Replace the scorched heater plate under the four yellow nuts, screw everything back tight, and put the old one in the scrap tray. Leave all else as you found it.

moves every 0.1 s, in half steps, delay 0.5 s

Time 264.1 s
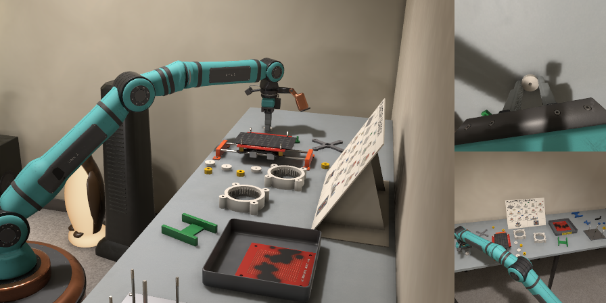C521 R540670765500600500518500598031

R509410436501512501500
R516446399500514503500
R523476367499516501500
R528492353500516500500
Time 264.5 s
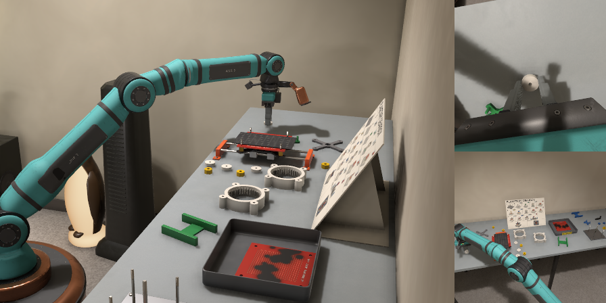C521 R540661765500600500518500598031

R528494350500514500500
R526496349500514500500
R526498349499514499500
R526498349499514499500
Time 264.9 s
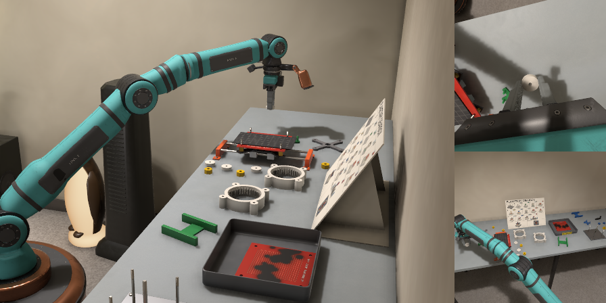C521 R541645757500600500524500597031

R524500363499512499500
R520506386500510500500
R513514423500508500500
R505516459
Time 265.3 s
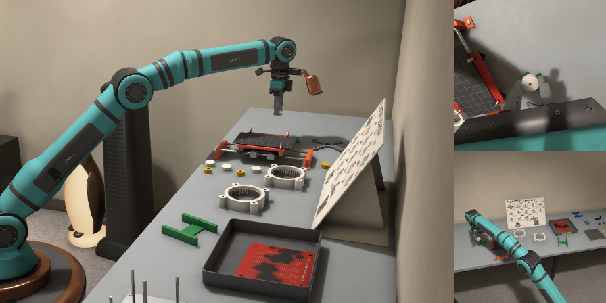C521 R546645732499600500533500594031

R501514484
hold
hold
hold
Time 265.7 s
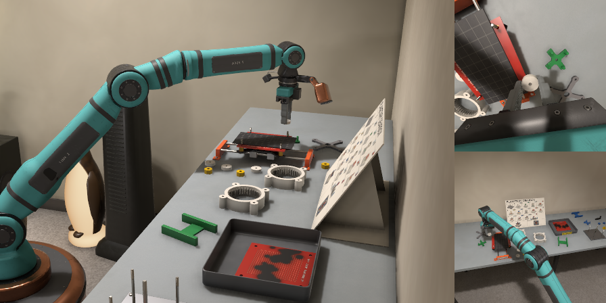C521 R551645708500600500540500592031

hold
hold
R497498500
R497498503
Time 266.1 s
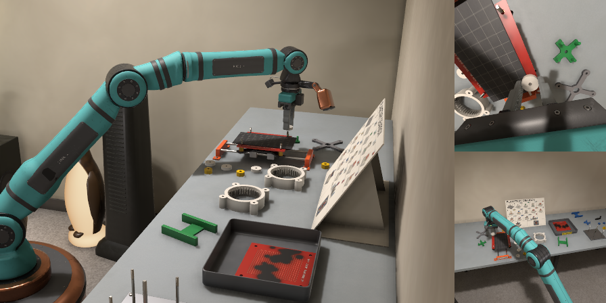C521 R552648703500600500542500591031

hold
hold
R499498499
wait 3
R499500499
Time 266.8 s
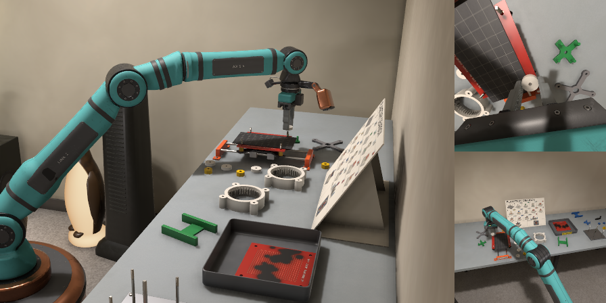C521 R552648704500600500542500591031

R497502497
R497506497
R499508499
R499510499
R499512499
R497512500
R497510500
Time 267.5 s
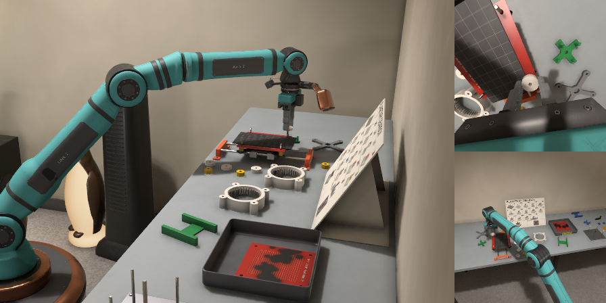C521 R552649703500600500542500591031

R497510500
R499512499
R499512499
R499508499
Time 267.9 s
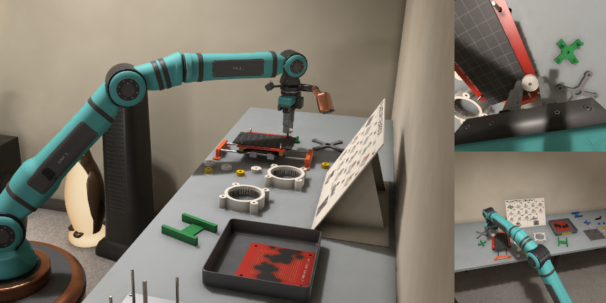C521 R552651703500600500542500591031

hold
hold
R497498500500500500515
hold
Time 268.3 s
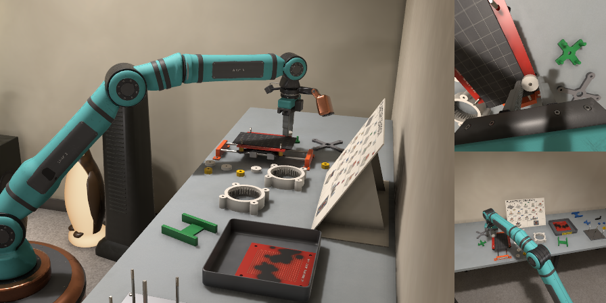C521 R552653703500600500542500591031

hold
hold
R499494499
R497476497
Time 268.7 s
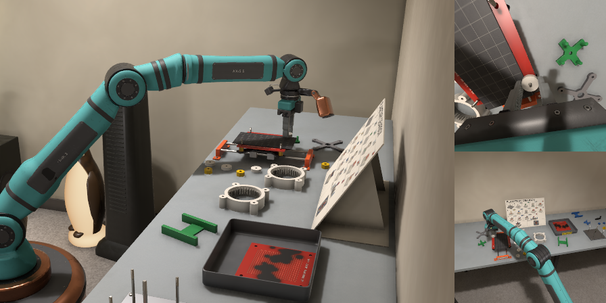C521 R552654703500600500542500591033

R492458490500502500500
R477446469500506500500
R459448441500508500500
R439464413500510500500
R427480393500510500500
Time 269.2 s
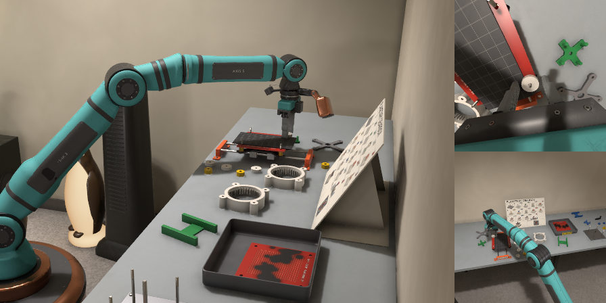C521 R552654703500600500542500591046

R420494382499510499500
R417498380499510499500
R416498378499510499500
R419500384500508500500
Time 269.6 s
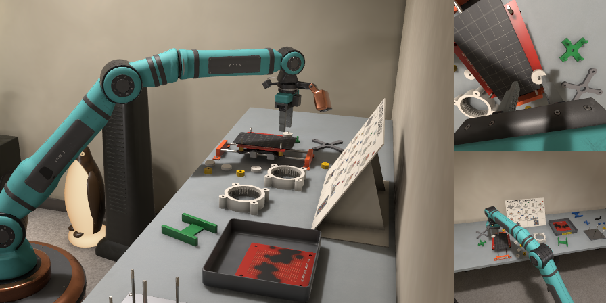C521 R548647698500600500545500589046

R430520402500508500500
R447544425500508500500
R467574456
R485586478499504501500
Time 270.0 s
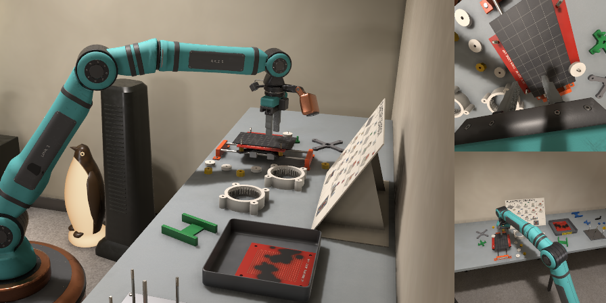C521 R535646678500600500550500587046

R494578495
R497558500
R499530501
hold
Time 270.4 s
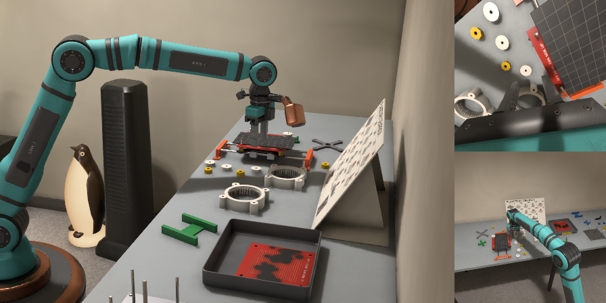C521 R524650662500600500554499584046

hold
hold
R497504500
R497510500
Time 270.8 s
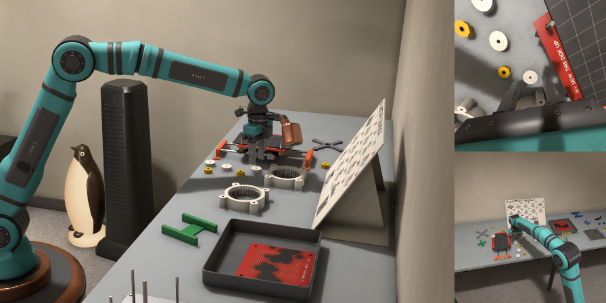C521 R523663660499600500555500583046

R497520500
R499524501
R499522501
R499516501
R497508500
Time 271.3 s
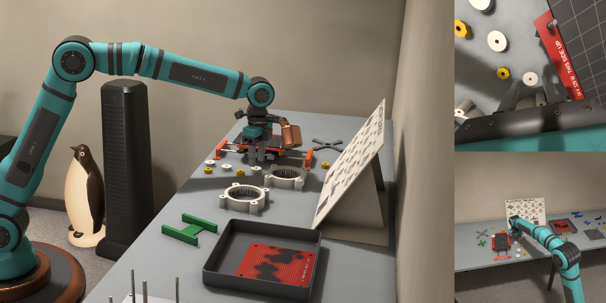C521 R523664660500600500555500583046

hold
hold
hold
R500498500501502499481
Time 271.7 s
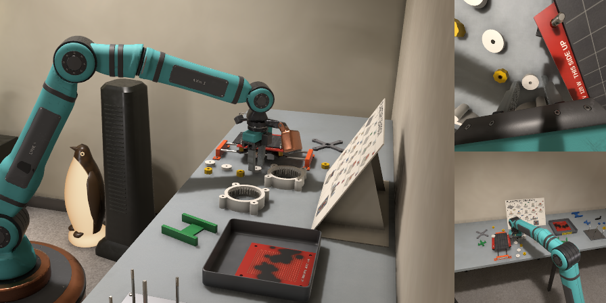C521 R523669660500600500555500583046

hold
hold
R497496500
hold
hold
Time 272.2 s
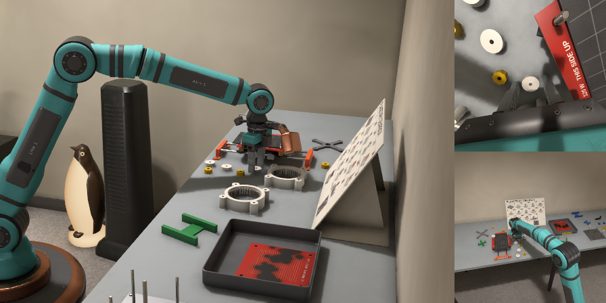C521 R523670660500600500555500583046

hold
hold
R499498501499500499493
R499498501499500499504
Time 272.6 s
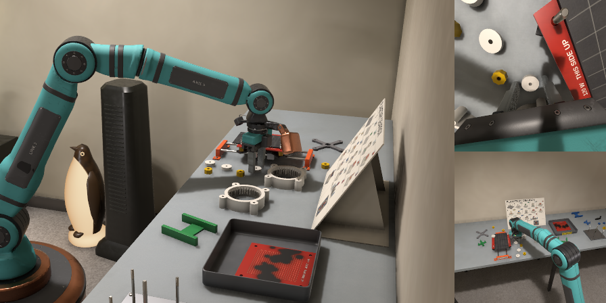C521 R523670660500600501556499583040

hold
hold
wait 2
R497478500
R497454500
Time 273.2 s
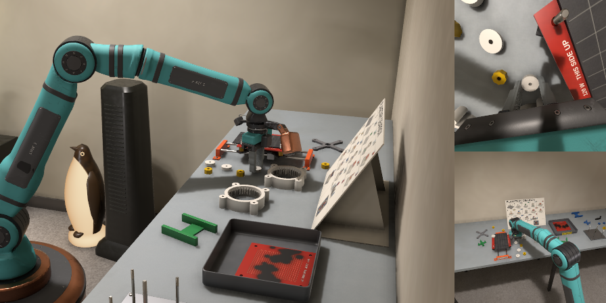C521 R523670660501600500556500583033

R497416500500498500500
R501390501
R515382508
R534392520500496500500
R567428539
R593464555500496500500
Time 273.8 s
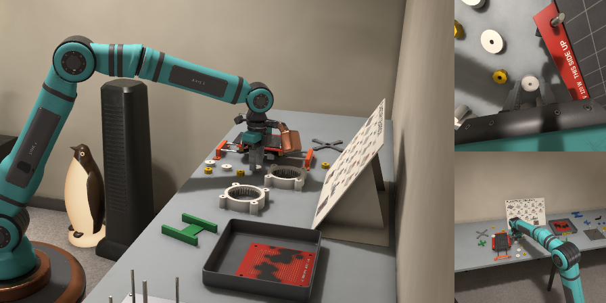C521 R523667660501600500556500583033

R599496557
R582512547500498500500
R547516529500498500500
R520516513
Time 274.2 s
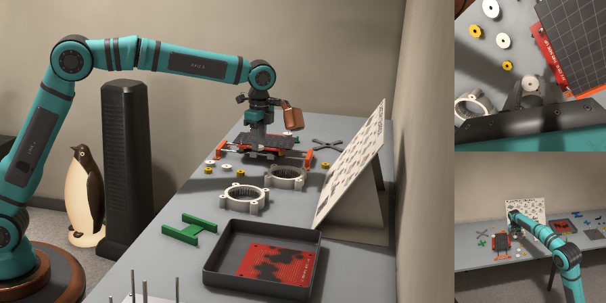C521 R525649661501600500555500584033

R504512504
hold
hold
hold
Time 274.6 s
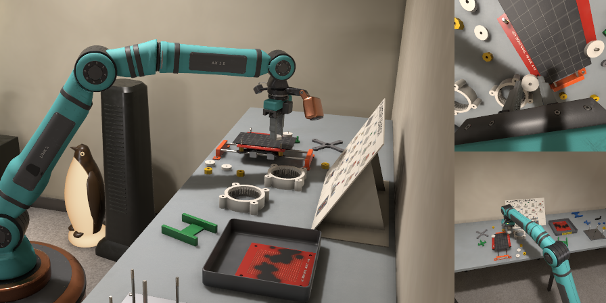C521 R540645670500600500553500585033

hold
hold
R497498500
R497502500
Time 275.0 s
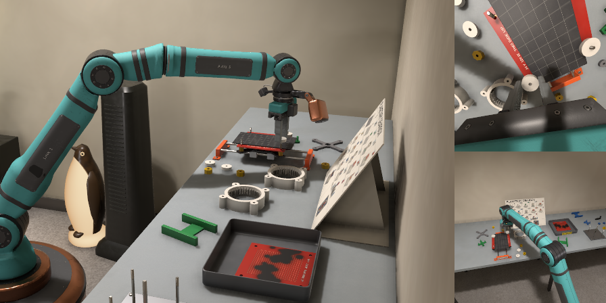C521 R543648671500600500553500585033

R497506500
R499510501
R499512501
R497512500
R497512500
R497510500
R497510500
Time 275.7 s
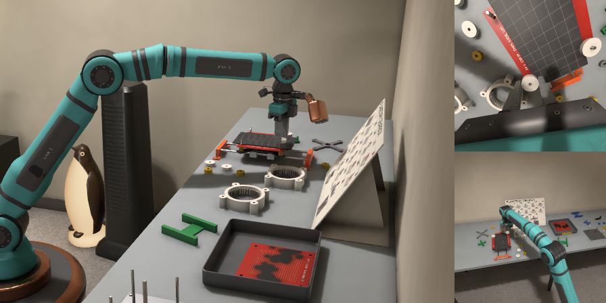C521 R543649672500600500553500585033

R497510500
R497510500
R497508500
hold
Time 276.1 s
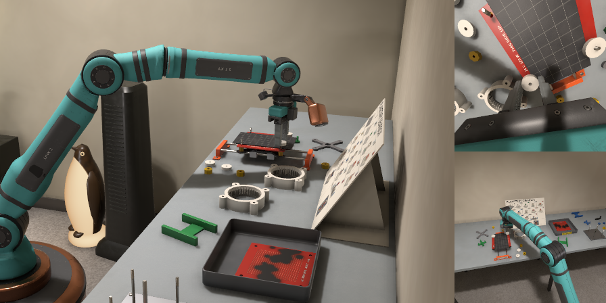C521 R543651672500600500553500585033

R499508501
hold
hold
hold
